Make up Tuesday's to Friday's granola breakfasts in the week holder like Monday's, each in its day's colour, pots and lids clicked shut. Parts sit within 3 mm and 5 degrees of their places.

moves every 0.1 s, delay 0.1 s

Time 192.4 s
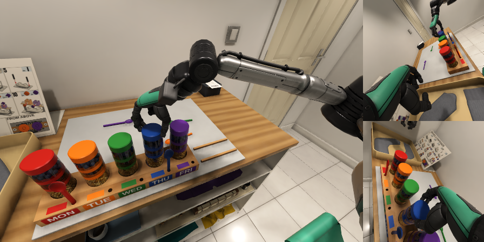C539 R485567323497600500408497539049t515514624i525578625m506578624r489543556l478542551e592534307 L369557292518597517430525433016t517475606i517432608m506457574r490460566l478461559e377546202 E477531

R500506499
R500505499
hold
hold
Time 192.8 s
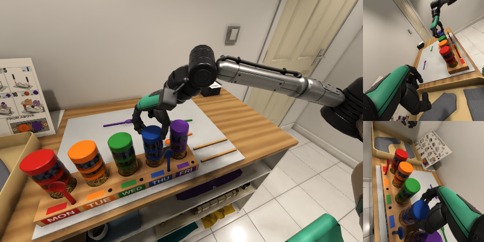C539 R485569323497600500408497539049t515514624i525578625m506578624r489543556l478542551e592534307 L369557292518597517430525433016t517475606i517432608m506457574r490460566l478461559e377546202 E477531

hold
R500502501500499500500t504542487i497479495m499480494
Rt501515498i499493499m500493499
R501502501500498500500t500499500i500501500m500501500
Rt500499500i500501500
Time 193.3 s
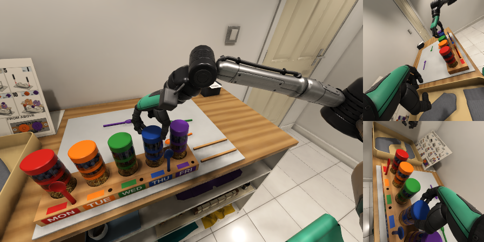C539 R485569323497600500407497537052t515512624i525578625m506579625r489543556l478542551e592535307 L369557292518597517430525433016t517475606i517432608m506457574r490460566l478461559e377546202 E477531

R500502500499498499500t500499500i500502500m500502500
R500500500t499499500i500502500m500502500
R500492500t500496499i500506500m500506500r500499501l500499501
R500482500t500491499i499510500m500511500r500500503
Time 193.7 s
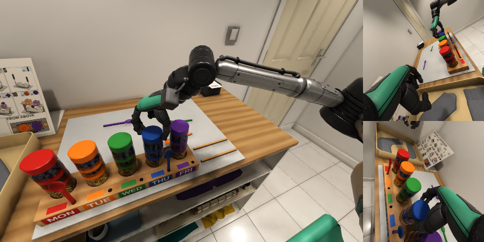C539 R485568323498600499407498536058t515509624i525582625m506582625r489543556l478542551e592534307 L369557292518597517430525433016t517475606i517432608m506457574r490460566l478461559e377546202 E477531

R500474500500501500500t500493500r500499504l501498505
R500470500500502500500t500497500i499504500m500504500r501497504l501499503
R500475500500502500500t500501501i499499500m500499501r500498506l501499506
R500483499500502500500t500502500r500499505
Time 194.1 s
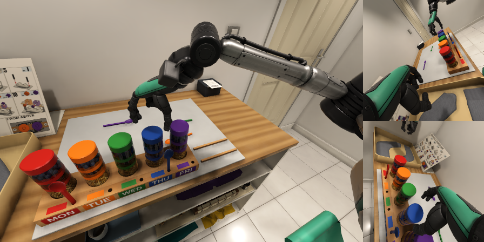C539 R485557323497600500407498538071t515503624i524589625m506590625r490540562l478540555e590531308 L369557292518597517430525433016t517475606i517432608m506457574r490460566l478461559e377546202 E477531

R500492500l501499504
R500496500t500501500m500499500r500500502l500500502
hold
hold
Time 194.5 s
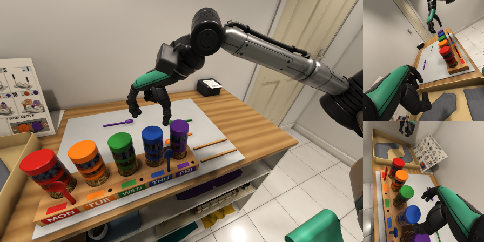C539 R485555323497600500408498539068t515505624i524588625m506589625r490540566l478539560e590530308 L369557292518597517430525433016t517475606i517432608m506457574r490460566l478461559e377546202 E477531

hold
Rt500498501i499503501m500495499
Rt500493501i497509501m499478490
Rt500488500i494514500m499463473
Rt500486498i493513497m500463460
Ri495508498m501478461
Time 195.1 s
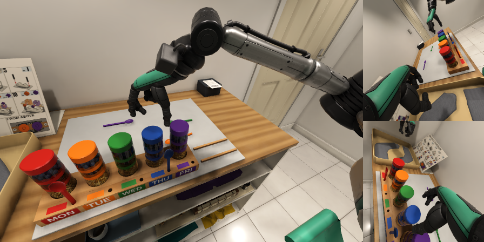C539 R485555323497600500408498539069t515498625i521598626m505565614r490540566l478539560e590530308 L369557292518597517430525433016t517475606i517432608m506457574r490460566l478461559e377546202 E477531

Rm500492480
Rm501498493
Rm500500496
R499500501t500507501i499497501
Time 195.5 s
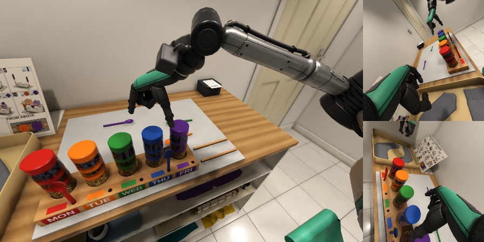C539 R485555323497600500408498539071t515488623i516606624m506543578r490540566l478539560e590530308 L369557292518597517430525433016t517475606i517432608m506457574r490460566l478461559e377546202 E477531

R495503506t500513502i499492502
R489506513500501500500t500515500i499489502e491498505
R480510522500505500500t500512494i500488500
R473512530500509500500t500511489i500489495
